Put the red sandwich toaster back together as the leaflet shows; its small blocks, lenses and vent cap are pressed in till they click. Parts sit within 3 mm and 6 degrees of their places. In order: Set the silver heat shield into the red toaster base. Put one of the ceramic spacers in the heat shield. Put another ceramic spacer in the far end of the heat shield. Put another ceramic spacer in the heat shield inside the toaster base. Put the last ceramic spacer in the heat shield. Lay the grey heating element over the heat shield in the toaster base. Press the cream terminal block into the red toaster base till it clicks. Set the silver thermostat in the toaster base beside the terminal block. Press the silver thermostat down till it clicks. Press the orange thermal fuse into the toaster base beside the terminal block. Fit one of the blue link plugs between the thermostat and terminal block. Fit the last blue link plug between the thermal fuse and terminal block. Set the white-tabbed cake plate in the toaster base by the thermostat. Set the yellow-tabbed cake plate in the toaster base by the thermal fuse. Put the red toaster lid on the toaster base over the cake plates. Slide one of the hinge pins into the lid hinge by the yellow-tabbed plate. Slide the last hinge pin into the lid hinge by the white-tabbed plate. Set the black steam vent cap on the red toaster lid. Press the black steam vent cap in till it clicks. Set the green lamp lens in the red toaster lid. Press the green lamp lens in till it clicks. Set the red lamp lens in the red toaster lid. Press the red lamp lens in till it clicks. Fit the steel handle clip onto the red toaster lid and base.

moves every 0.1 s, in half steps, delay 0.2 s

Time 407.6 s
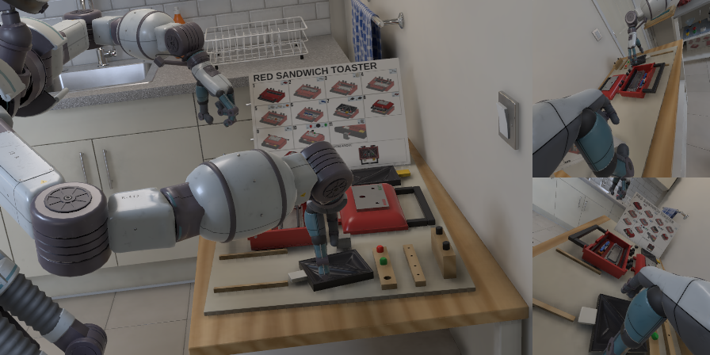C520 R511670589500600500513500599114t521490653i530625655m506625655e412609515 L451640737500600500426500567028t524475634i524408636m509446592e349580832

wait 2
R500500500500494500500
R500502500500484500500
R500502500500474500500
R500504500500470502500
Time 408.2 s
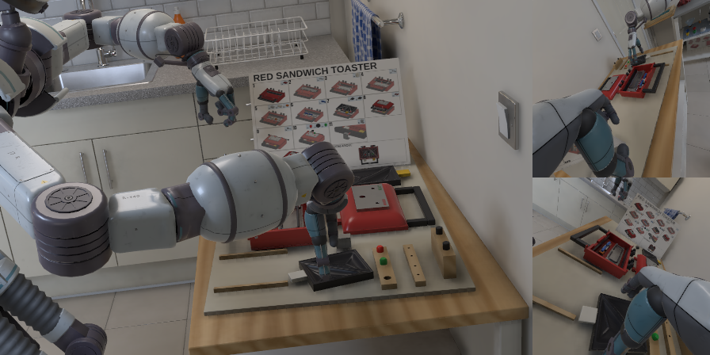C520 R511670589500600500510500600114t521490653i530625655m506625655e412610516 L451640737500600500426500567028t524475634i524408636m509446592e349580832

R500504500500470502500
R502504498500472502500
R502504498500478500500
R500504500500486500500
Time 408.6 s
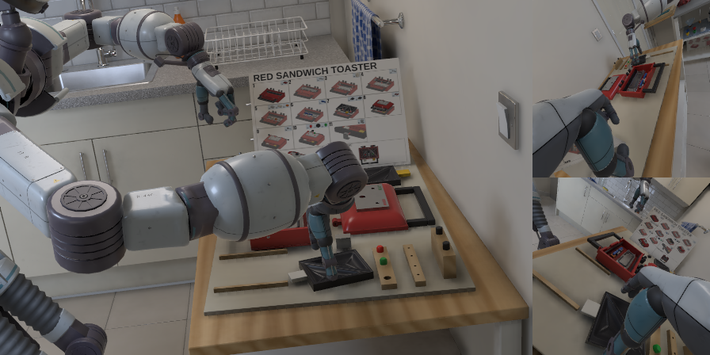C520 R511671589500600501488499599114t521490653i530625655m506625655e417611520 L451640737500600500426500567028t524475634i524408636m509446592e349580832

R500512500
R500518500
R500522500e502502502
R500522500
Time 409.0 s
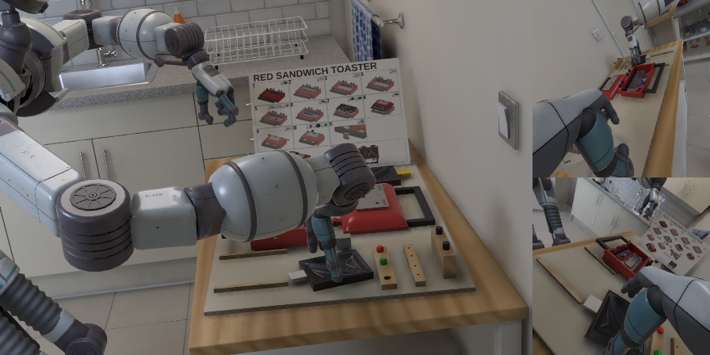C520 R511673589500600501479499598114t521490653i530625655m506625655e420612523 L451640737500600500426500567028t524475634i524408636m509446592e349580832

hold
R500504500
R500500500
hold
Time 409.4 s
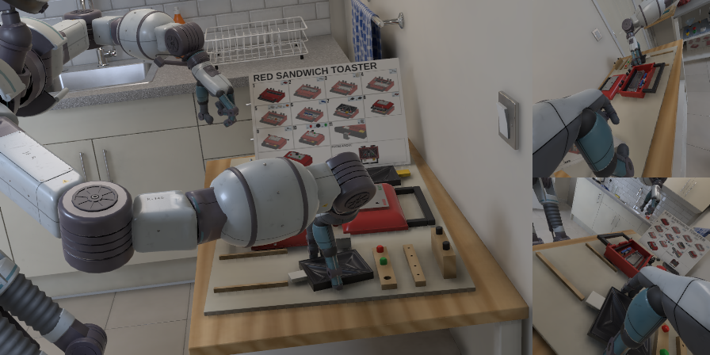C520 R511677589500600501479499598114t521490653i530625655m506625655e420613523 L451640737500600500426500567028t524475634i524408636m509446592e349580832

Rt500502501i500501500m500499500
Rt500506501i500498500m500496500
R500502500502500500500t500505500
Rt500503500i500497500m500496500
Rt500498500i500497500m500496500
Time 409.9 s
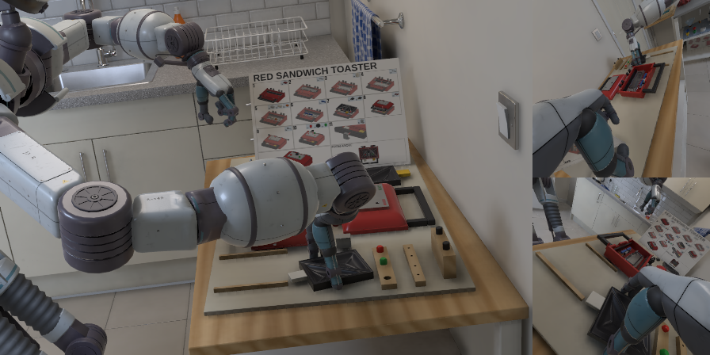C520 R511677589500600501479499598110t521492653i530624655m506623655e420613523 L451640737500600500426500567028t524475634i524408636m509446592e349580832

Rm500495500
Ri500497499m500501500
hold
Ri500497500m500502500
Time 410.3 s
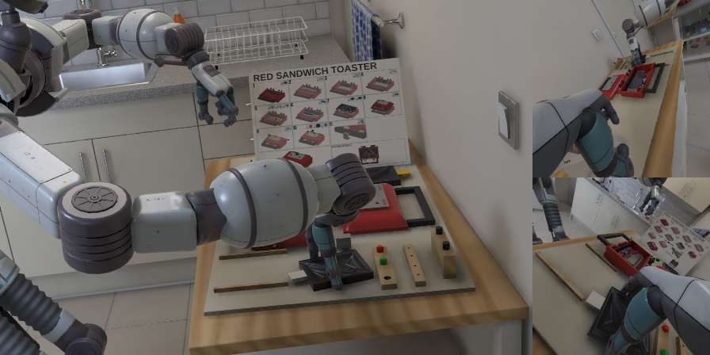C520 R511677589500600502479498598108t521491653i530620655m506619655e420613523 L451640737500600500426500567028t524475634i524408636m509446592e349580832

Rt500514503i500492502m500494500
Rt501531504i499482502m500488499
Rt501545503i499473501m500484499
R500500500i499473501
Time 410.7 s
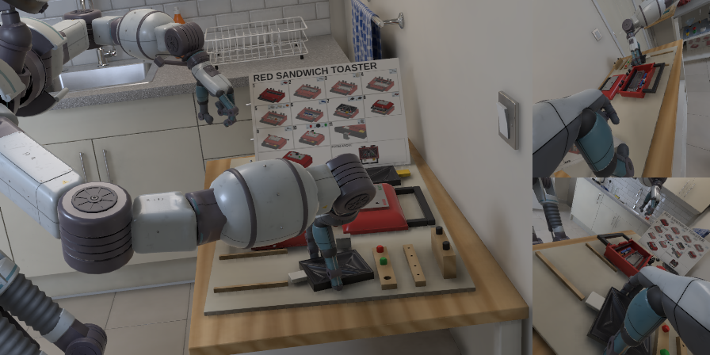C520 R511677589500600502479498598105t521493654i530618655m506619655e420613523 L451640737500600500426500567028t524475634i524408636m509446592e349580832

R500498500t501542501i500472500m500485499
R500496500
R500492500
R500490500
R500488500
R500488500
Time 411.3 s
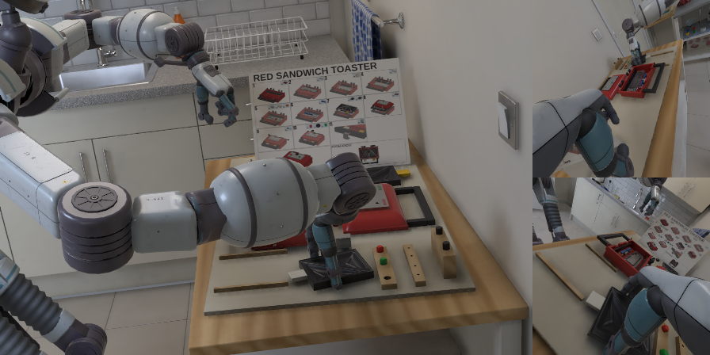C520 R511676589499600502479498598102t521495654i530617655m506618654e420613523 L451640737500600500426500567028t524475634i524408636m509446592e349580832

R500490500
hold
hold
hold
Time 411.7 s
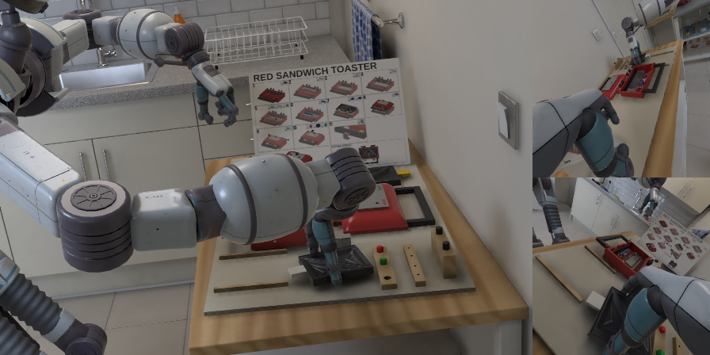C520 R511674589500600502479498598102t521495654i530617655m506618654e420612523 L451640737500600500426500567028t524475634i524408636m509446592e349580832

R500490500
R500482500
R500476498
R500474500
R500466500
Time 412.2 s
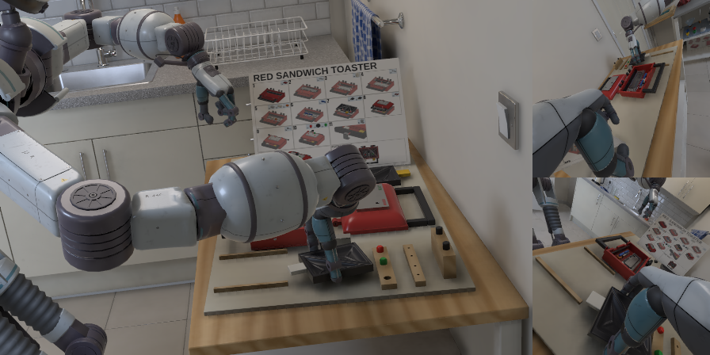C520 R511672589499600502479498598102t521495654i530617655m506618654e420612523 L451640737500600500426500567028t524475634i524408636m509446592e349580832

R500460504e502480496
R495456518e504478496
R487458537500502502500
R480472553500504502500
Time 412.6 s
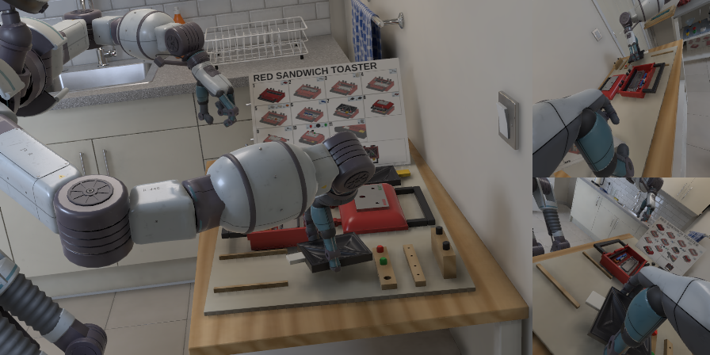C520 R511666589500600502480498598102t521495654i530617655m506618654e420609522 L451640737500600500426500567028t524475634i524408636m509446592e349580832

R479482565500506502500
R477494568500508502500
R477496568500508502500e508500507
R477498566502506502500e507500509
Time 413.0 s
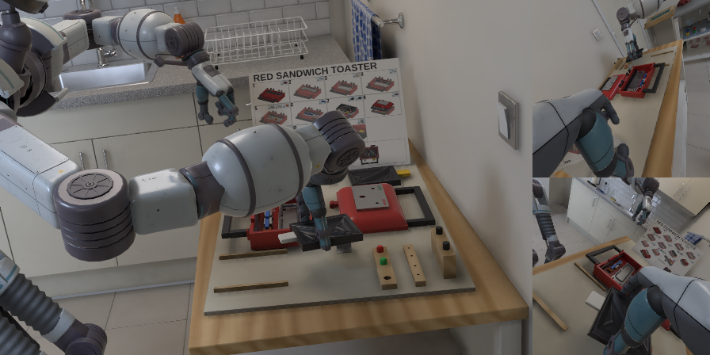C520 R507659600498600501482498598102t521495654i530617655m506618654e421607522 L451640737500600500426500567028t524475634i524408636m509446592e349580832

R477496568502506502500e509502511
R477498568502506502500e511506513
R477500568500506502500e513506515
R477498568500506502500e513504515
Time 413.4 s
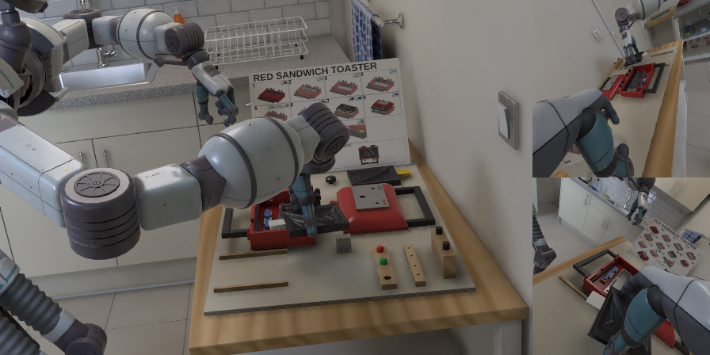C520 R502659615497600501488498599102t521495654i530617655m506618654e423608524 L451640737500600500426500567028t524475634i524408636m509446592e349580832

R477498568502506502500e513502515
R477498568502506502500e515506519
R479496567502506500500e516506521
R479498567500506500500e516506521
